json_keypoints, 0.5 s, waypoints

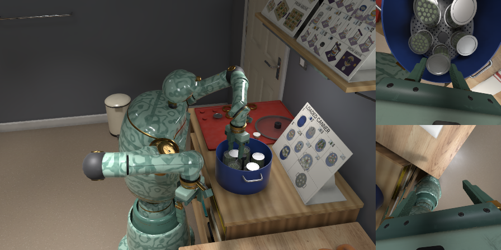R 229 -420 195, 0 0 -100, -48 -88 0, 110. L 393 -42 169, -1 1 -100, 63 -78 -1, 55. Base. Camera 319 -1267 1100, -9 83 -54, 99 10 -1
{"right": {"points": [228.7, -419.5, 315.1, 260.2, -362.9, 195.0, 197.8, -476.9, 195.2]}, "left": {"points": [394.3, -42.3, 288.6, 416.3, -70.7, 168.1, 369.3, -12.5, 169.1]}, "base": [0.0, 0.0, 0.000]}

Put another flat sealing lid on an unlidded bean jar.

{"right": {"points": [228.6, -419.4, 315.4, 260.5, -362.6, 195.5, 198.0, -476.5, 195.3]}, "left": {"points": [392.6, -59.1, 264.3, 414.1, -87.0, 144.2, 369.5, -31.8, 144.4]}, "base": [-0.1, -0.1, 0.000]}
